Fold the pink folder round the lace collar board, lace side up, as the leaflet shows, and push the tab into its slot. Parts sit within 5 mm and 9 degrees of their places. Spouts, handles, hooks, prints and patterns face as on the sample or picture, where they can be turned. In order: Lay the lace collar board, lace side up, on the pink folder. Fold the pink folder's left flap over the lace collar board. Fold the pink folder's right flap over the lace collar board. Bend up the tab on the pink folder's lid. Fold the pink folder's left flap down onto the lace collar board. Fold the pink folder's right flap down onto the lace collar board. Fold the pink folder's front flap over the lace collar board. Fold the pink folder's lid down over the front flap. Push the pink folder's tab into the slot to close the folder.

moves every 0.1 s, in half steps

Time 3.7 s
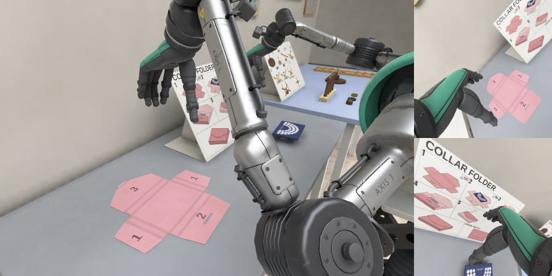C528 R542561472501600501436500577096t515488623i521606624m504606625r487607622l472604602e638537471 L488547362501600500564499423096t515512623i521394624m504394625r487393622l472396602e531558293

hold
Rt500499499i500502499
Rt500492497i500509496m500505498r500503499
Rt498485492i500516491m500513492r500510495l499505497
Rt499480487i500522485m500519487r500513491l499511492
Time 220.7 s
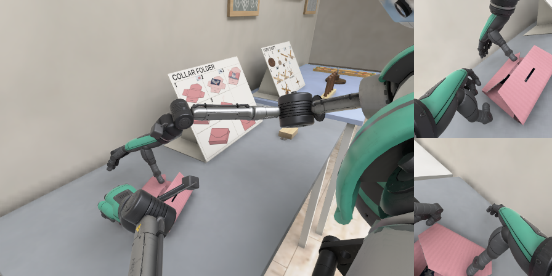C528 R454606388485597482404490525096t515471613i521622613m504623615r487623611l471618591e567568416 L460611354485594531568532434029t516484607i516423607m506457574r490460566l479461560e500562240

Rt500501501 L516480490508478499500
L516486492508480497500
Rt500501500 L517488494508480497500
L518492496508480497500
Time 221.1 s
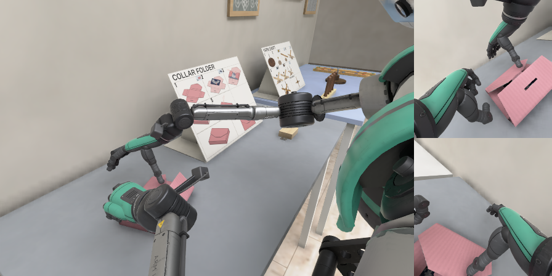C528 R454606388485597482404490525096t515471613i521622613m504623615r487623611l471618591e567568416 L464607352481592534578535448029t516484607i516423607m506457574r490460566l479461560e502563238

Rt499500500 L519492500506480498500
Rt499499499 L522492501506482498500
Rt499498499 L522494503508480497500
Rt499498499 L526496512509474497500
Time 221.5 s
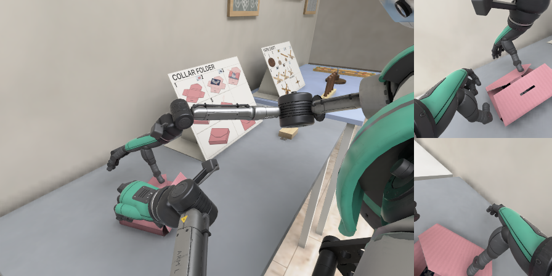C528 R454606388485597482404490525096t515470612i521622613m504623615r487623611l471618591e567568416 L468606352478591535585536462029t516484607i516423607m506457574r490460566l479461560e503567240

Rt500497499 L529496521509468497500e501560549
L522500526508472497500
Rt500498499 L511500524506480498500
L505500513
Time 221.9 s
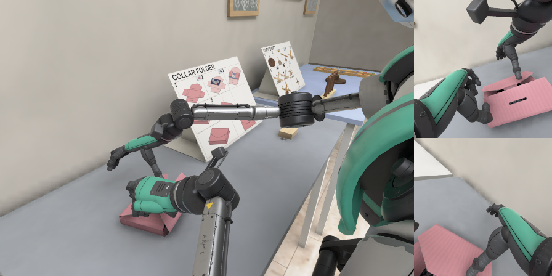C528 R454606388485597482404490525096t515468611i521622613m504623615r487623611l471618591e567568416 L472605357472589536591536481029t516484607i516423607m506457574r490460566l479461560e503579250

Rt499500499
hold
Rt499500499
Rt500499499
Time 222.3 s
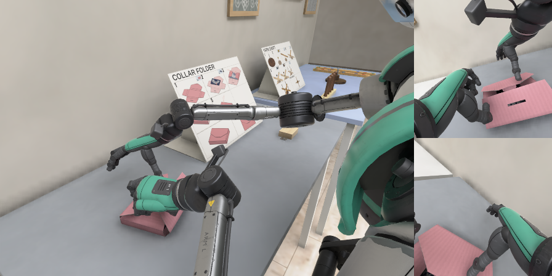C528 R454606388485597482404490525096t514467610i521622613m504623615r487623611l471618591e567568416 L472605358472589536592536482029t516484607i516423607m506457574r490460566l479461560e503579251

hold
hold
R501490504500504500500 L499506503500502500500
R503482508500506500500 L498512505500504500500
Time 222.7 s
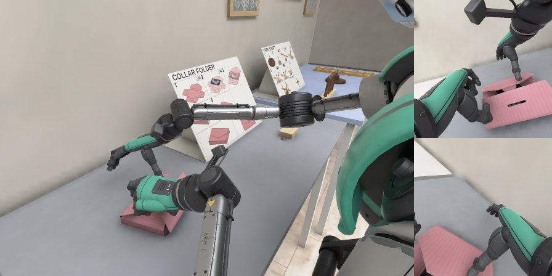C528 R454606388485597483404490526096t514466609i521622613m504623615r487623611l471618591e567568416 L472606358472589536592536482029t516484607i516423607m506457574r490460566l479461560e503579251

R496482508 L494510506500504500500
R489486506500502500500 L491506505
R491492503 L489504504
Rt501501501 L487506505
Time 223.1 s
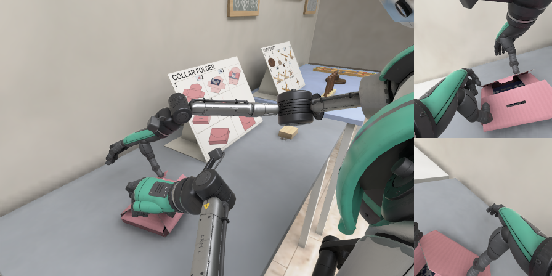C528 R453603390485597483404490528096t514466609i521622613m504623615r487623611l472618591e566566416 L471608359473589536591536480029t516484607i516423607m506457574r490460566l479461560e503580251

Rt501502502 L487508505
Rt501503502 L487508505
Rt501504503 L487510505
Rt501504502 L487512505t499500500
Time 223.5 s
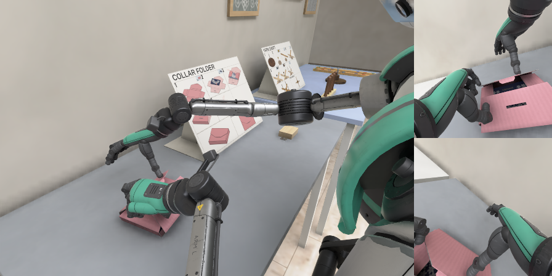C528 R453603390485597483404490528096t515469612i521622613m504623615r487623611l472618591e566566416 L468610360473589536591536480029t516484607i516423607m506457574r490460566l479461560e503580252

R504502499 L491510503
R506504498t500502501 L492508501
R506504498t500500501 L494506500
Rt500499500 L498504501
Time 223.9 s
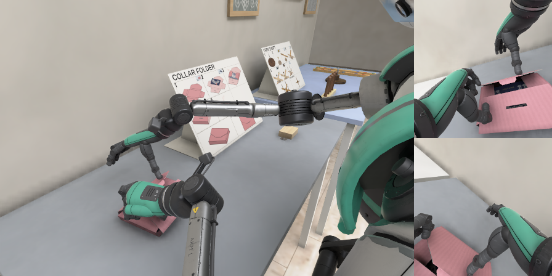C528 R453603390485597483405490528096t515472614i521622613m504623615r487623611l472618591e566567416 L466611361473589536591536480029t516484607i516423607m506457574r490460566l479461560e503581252

hold
Rt500499499
R500500500
hold
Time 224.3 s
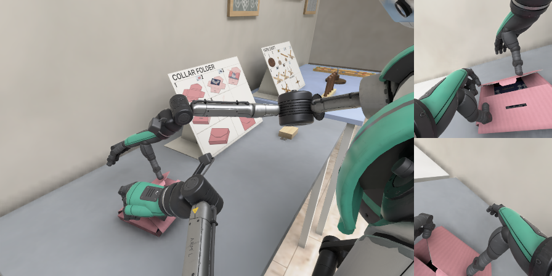C528 R453604390485597483404490528096t515471613i521622613m504623615r487623611l472618591e566567416 L466612361473589536591536480029t516484607i516422607m506457574r490460566l479461560e503581252

hold
R499492504 L498492494t500503503i499497504
R501482508 L496484489t499510512i499489514
R504474518500502500500 L488478479t499514516i499485518
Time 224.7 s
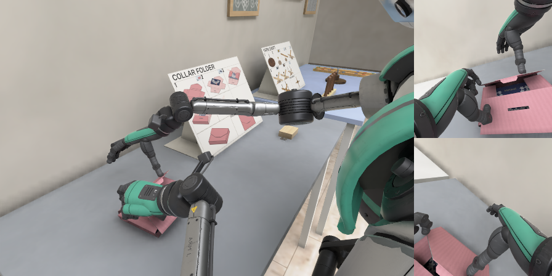C528 R453601391485597483405490528096t515471613i521622613m504623615r487623611l472618591e566566417 L465609359473589536591536480039t516489615i515414617m506457574r490460566l479461560e503580251

R509472524500506500500 L480474473t498518513i500484512
R517476536500510500500 L470476470499502496500t498517506i501487504
R526482544500516500500 L463480473497506492500t501514500i501489499e488454472
R535496549500520500500 L460488483496508489500t503508499e488460483
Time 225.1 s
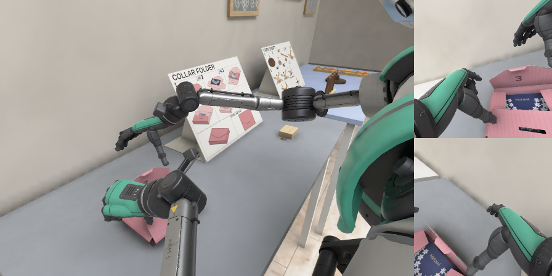C528 R458597399483597484408489537096t515471613i521622613m504623615r487623611l472618591e570565421 L458605353477591536592532477068t515510624i515396624m506457574r490460566l479461560e501572245

R540510547498522501500 L457496494495508485500t502506498i500497499e488474496
R541524543496520501500 L459504504495510481500
R538538535494518502500 L463508509494510479500t499501499
R533544526494514502500 L468512512495510481500t498500500
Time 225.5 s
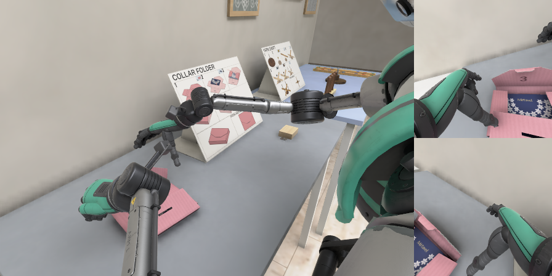C528 R466603407479596484414490550096t515471613i521622613m504623615r487623611l472618591e579569426 L451606354493594533594517470072t517514622i515396624m506457574r490460566l479461560e499568247

R525548516494510502500 L474516511495508485500t498499501
R515544507494506502500e521518505 L484522508497506491500t500499501
R509540501e513512502 L489524506498504494500t499498501
R504532499 L497526503
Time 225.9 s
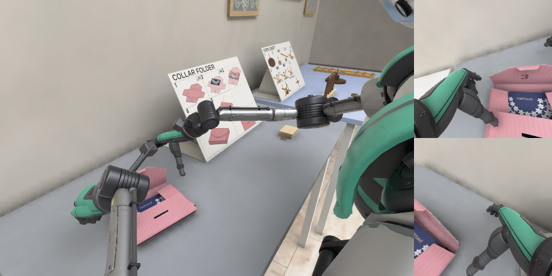C528 R469612409477596482416490554096t515471613i521622613m504623615r487623611l472618591e584574427 L448611356502595531593510465072t516513623i515396624m506457574r490460566l479461560e497570251

R499524496 L501522504t498498500
R499516496 L501518502
R499508498 L501512502
R500504500
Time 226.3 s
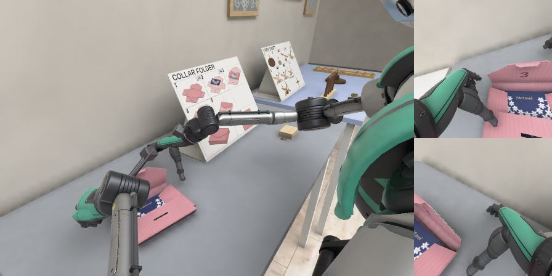C528 R469615408477596482416490554096t515471613i521622613m504623615r487623611l472618591e584575426 L448613356502595531593510466071t516512622i515396624m506457574r490460566l479461560e497571251

hold
Lt498499501
hold
hold
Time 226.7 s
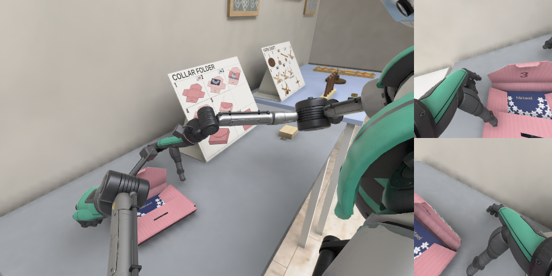C528 R469615408477596482416490553096t515471613i521622613m504623615r487623611l472618591e584575426 L448613356502595531593509465071t515513623i515396624m506457574r490460566l479461560e497571252

R499498498500502500500 L502496499
R501500497 L502486499
R504500494500504500500 L504472494
R509500495500504500500 L510464488
